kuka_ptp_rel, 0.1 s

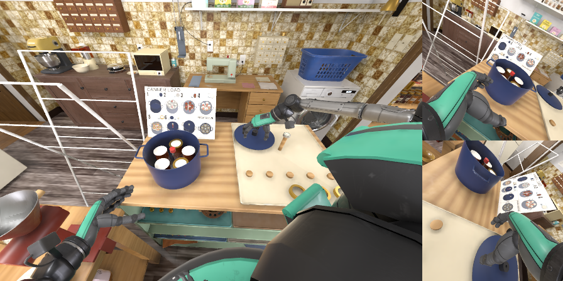R joints 87 94 -106 89 126 -46 -70, 404 -502 142, 7 -6 -100, 72 69 1, 81, tips 15 -1 125, 23 94 125, 6 94 125, -10 40 66, -21 39 59. L joints -25 26 -9 134 47 -38 44, 354 55 169, 11 -88 -47, -99 -13 0, 90, tips 15 6 124, 21 -100 125, 4 -100 125, -13 -100 122, -28 -100 105. Torso joints 393. Base. Head -32 42. Camera 77 -44 597, 62 -39 -68, -52 -85 1

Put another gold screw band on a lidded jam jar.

R: PTP_REL {A1 -0.92, A2 4.68, A3 -0.22, A4 3.15, A5 0.35, A6 0.04, A7 -1.86}
R: GRIP(80.6)
